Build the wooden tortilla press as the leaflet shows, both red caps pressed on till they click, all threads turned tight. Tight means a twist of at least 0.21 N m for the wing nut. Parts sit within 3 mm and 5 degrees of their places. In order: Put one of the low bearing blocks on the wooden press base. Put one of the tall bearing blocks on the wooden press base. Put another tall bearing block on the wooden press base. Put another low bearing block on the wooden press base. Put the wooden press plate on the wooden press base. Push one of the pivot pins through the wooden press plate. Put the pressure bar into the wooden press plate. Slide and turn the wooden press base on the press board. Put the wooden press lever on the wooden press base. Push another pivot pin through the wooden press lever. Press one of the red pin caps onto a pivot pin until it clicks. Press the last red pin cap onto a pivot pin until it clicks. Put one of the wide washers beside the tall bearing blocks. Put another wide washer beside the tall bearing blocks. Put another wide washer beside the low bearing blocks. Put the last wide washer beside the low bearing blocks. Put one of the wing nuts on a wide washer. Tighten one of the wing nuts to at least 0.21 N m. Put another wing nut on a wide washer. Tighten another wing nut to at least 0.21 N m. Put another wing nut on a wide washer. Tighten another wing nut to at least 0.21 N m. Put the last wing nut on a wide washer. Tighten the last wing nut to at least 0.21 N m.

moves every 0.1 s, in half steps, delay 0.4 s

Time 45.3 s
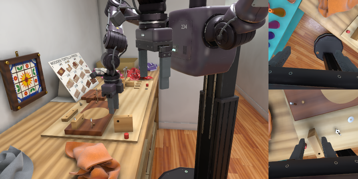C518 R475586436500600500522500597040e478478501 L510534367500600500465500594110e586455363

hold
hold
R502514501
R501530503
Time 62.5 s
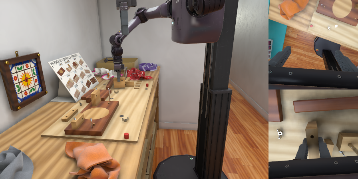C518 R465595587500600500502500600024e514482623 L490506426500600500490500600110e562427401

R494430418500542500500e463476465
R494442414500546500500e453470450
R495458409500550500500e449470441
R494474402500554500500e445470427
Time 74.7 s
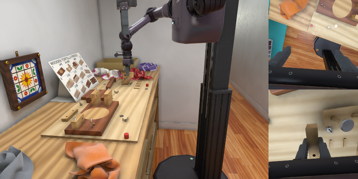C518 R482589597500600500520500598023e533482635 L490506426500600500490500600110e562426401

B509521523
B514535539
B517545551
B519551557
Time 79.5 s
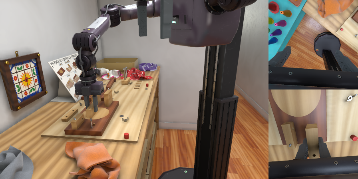C518 R449587438500600500599500486023e470487503 L510506366500600500464500593110e586426362

hold
hold
R503500502
R503504502
R502508504
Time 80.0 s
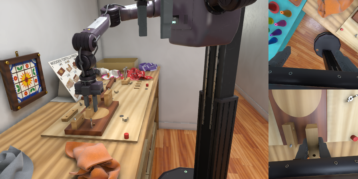C518 R449587439500600500599500486023e470487503 L510506366500600500464500593110e586426362

R501510503
R501510503
R502508504
R502508504
R501510505
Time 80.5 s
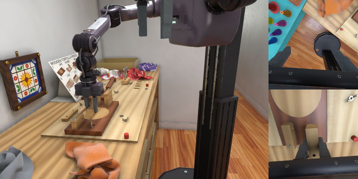C518 R449588438500600500599500486023e471487503 L511506366500600500464500593110e586426362

hold
hold
R501498505502500501500
hold
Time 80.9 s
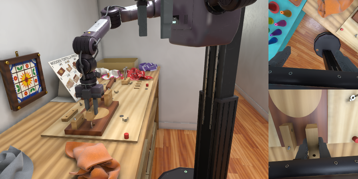C518 R449590438500600499599500486023e471489502 L511506366500600500464500593110e586426362

R501500505
R501514505
R501530505
R502540504
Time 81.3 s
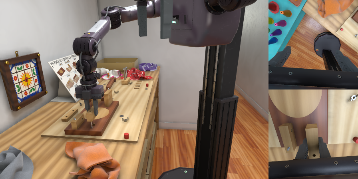C518 R449591438500600500599500486023e471489502 L510506366500600500464500593110e586426362

R502542504
R500532504
R501518505
hold
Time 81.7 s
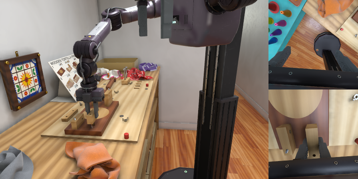C518 R449595438500600500599500486024e472491501 L511506366500600500464500593110e586426362

hold
hold
R501500505500500500517
R500498504
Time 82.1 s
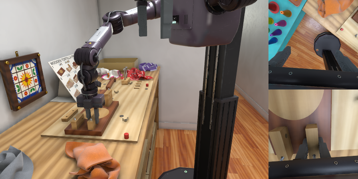C518 R449601438500600500599500486023e473495499 L511506366500600500464500593110e586426362

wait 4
R503498502
hold
hold
hold
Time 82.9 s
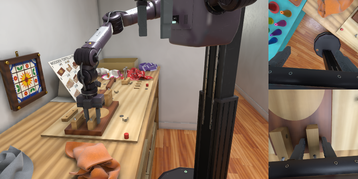C518 R449601439500600500599500486040e473495499 L510506366500600500464500593110e586426362

hold
R502478504
R502456504500498500524
R500432507500494500500e487456515
R498416515500486500500
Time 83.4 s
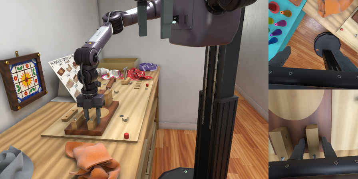C518 R449601439500600500599500486040e473495499 L511506366500600500464500593110e586426362

R492412537500468500500
R488422558500454500500
R480454583500450500500
R476482602501450498500
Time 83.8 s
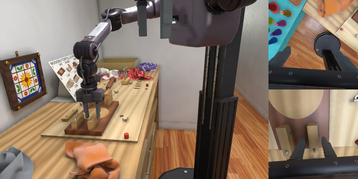C518 R449593439500600500599500489040e471490502 L510506366500600500464500593110e586426362

R473496611501452498500e500476576
R471498610500452500500e504476576
R473500611500452500500e509482577
R473500611500452500500e514480572
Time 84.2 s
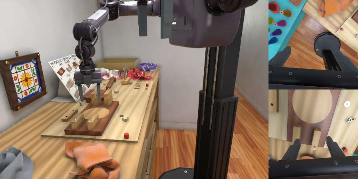C518 R446577450499600500598501519064e468478515 L511506366500600500464500593110e586426362

R473500611500452500500
R473498611500454500500
R473498611500454500500e521506563
R472500609500452500500e524516562
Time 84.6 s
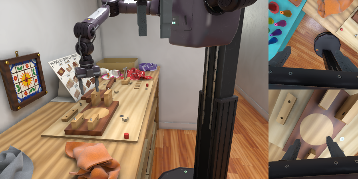C518 R439577474500600500585500553064e469473534 L510506367500600500464500593110e586426362

R473508607502452501500e522518550
R475520599502454501500e519516539
R480544579500458500500e509528521
R487564559500464500500
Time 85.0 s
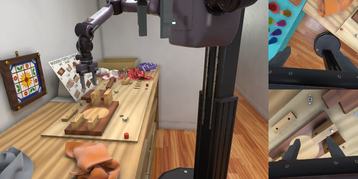C518 R434577496500600500564501577064e474471550 L510506367500600500464500593110e586426362

R492560537502474501500
R497542521502484501500
R499520509499492502500
hold
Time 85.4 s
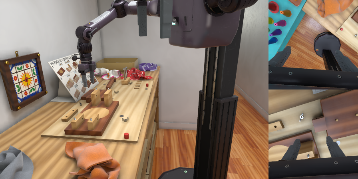C518 R427582520500600499530500595064e478475560 L510506367500600500464500593110e586427362

hold
hold
hold
hold
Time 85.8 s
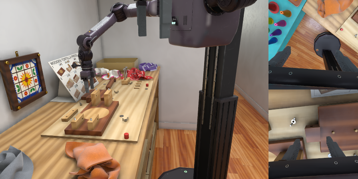C518 R426592525500600500517500599064e477479559 L510506367500600500464500593110e586426362

R502498497
R503498495
hold
hold
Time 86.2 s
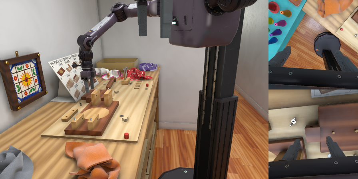C518 R426592526500600499517501599064e478479559 L510506367500600500464500593110e586426362

hold
R502514501
R503530502
R503542502
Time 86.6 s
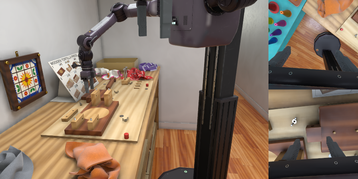C518 R426592525500600500517501599064e477479559 L510506367500600500464500593110e586426362

R502546501e490538481
R502540501e494534483
R502526501500500500500e496524486
R502510501
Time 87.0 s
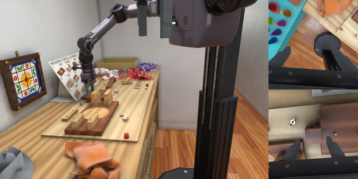C518 R426597525500600500517501599064e477481558 L510506367500600500464500593110e586426362

hold
hold
R502498501502500501460
R502498501500500500460
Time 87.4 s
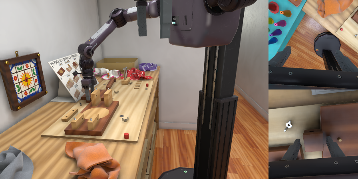C518 R426605525500600500517500599064e476487555 L510506367500600500464500593110e586426362

R503498499500500500460
hold
R503498499500500500460
R503498499500500500490
R502498501500500500490
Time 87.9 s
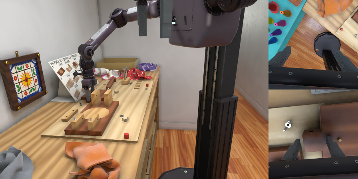C518 R426605525500600500516500599064e476488555 L510506367500600500464500593110e586426362

R502498501500500500490
hold
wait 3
R503478499
R503456499
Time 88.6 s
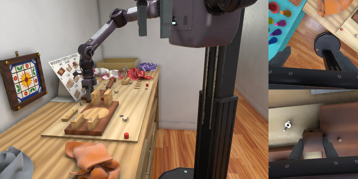C518 R426605525500600500517500599046e476488555 L510506367500600500464500593110e586426362

R501428498
R503402495
R505388487
R509388480
R510400467e499460495
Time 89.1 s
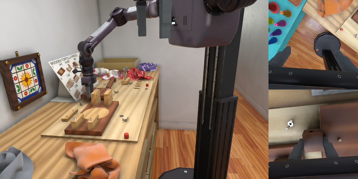C518 R426599525500600499517501599046e477486557 L510506367500600500464500593110e586426362

R512416451e491464483
R515442430502498501500e483478469
R519466412e472488449
R521480399503498499500e465494433
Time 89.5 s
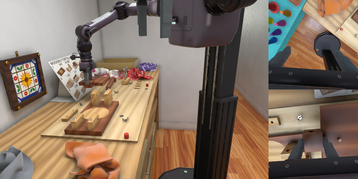C518 R426579523500600499517501599046e480477563 L510506367500600500464500593110e586426362

R524490391e464498426
R526496388e466500418
R526496388502498501500e470502416
R525494389e473504406
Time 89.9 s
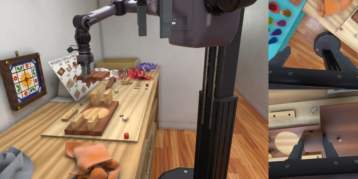C518 R429567508500600499516501599046e478471559 L510506367500600500464500593110e586426362

R525496392503498499500e479494400
R525496389e486488393
R523498393502498501500e493494392
R520516405
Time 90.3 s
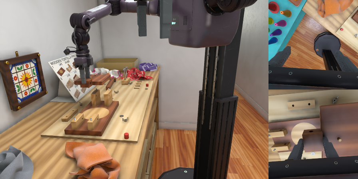C518 R434566481500600499515501599046e471471544 L510506367500600500464500593110e586426362

R520540421502498501500
R515548446
R508540470
R503522490
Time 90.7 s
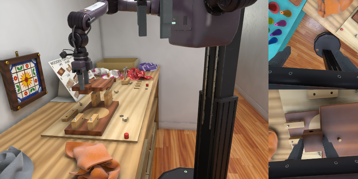C518 R439567457500600499515501599046e468470523 L510506366500600500464500593110e586426362

hold
hold
hold
R502496504505500499500
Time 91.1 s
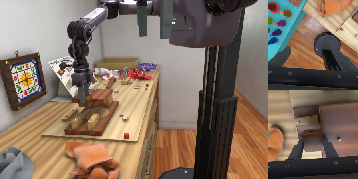C518 R441577445500600499514501599046e468477509 L510506366500600500464500593110e586426362

R502496504
R502502504
R502514504
R504522505
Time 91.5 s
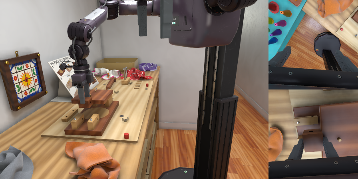C518 R441577445500600499514501599046e469477509 L510506367500600500464500593110e586426362

R501524505
R501524505
R502526504
R502522504
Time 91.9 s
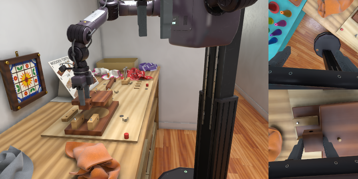C518 R441580445500600500514500599046e469479507 L510506366500600500464500593110e586426362

R502514504
R502508504
R502506504
R503506506
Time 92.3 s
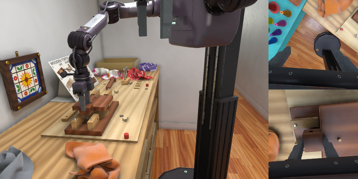C518 R441586445500600500514500599046e469482506 L510506366500600500464500593110e586426362

R503504506
R502502504
hold
hold
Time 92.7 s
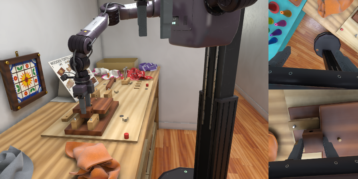C518 R441589445500600500514500599046e470485505 L510506366500600500464500593110e586426362

hold
hold
R503496506
R504496509
R504494509
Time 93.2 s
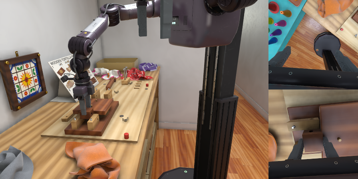C518 R441590445500600500514500599046e470486504 L510506366500600500464500593110e586426362

hold
hold
R502498504
R502512504
R502524504
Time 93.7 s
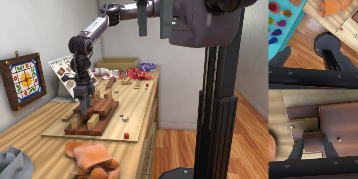C518 R441590446500600500514500599046e470485505 L510506366500600500464500593110e586426362

R502528504
R503524506
R504514505
R502506504
R502500504
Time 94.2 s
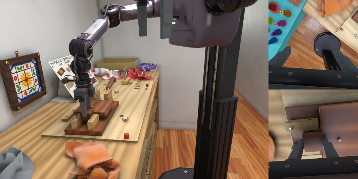C518 R441594446500600500514500599046e470487504 L510506366500600500464500593110e586426362

hold
hold
R502498504500500500516
hold
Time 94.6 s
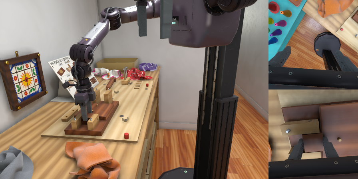C518 R441598446500600500514500599046e471490503 L510506366500600500464500593110e586426362

hold
hold
hold
hold
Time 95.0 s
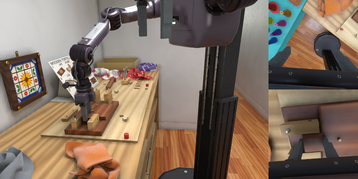C518 R441598446500600500514500599046e471490503 L510506366500600500464500593110e586426362

hold
R502478504
R502456504
R501430503
R502414504e492448514
R502414504e495446513 Le492498502
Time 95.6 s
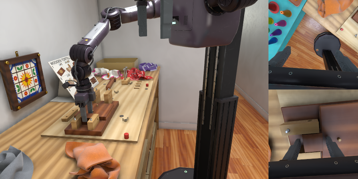C518 R441598446500600501514499599062e471490502 L510506366500600500464500593110e586426362

R502428504
R501448503
R502472504
R501486503
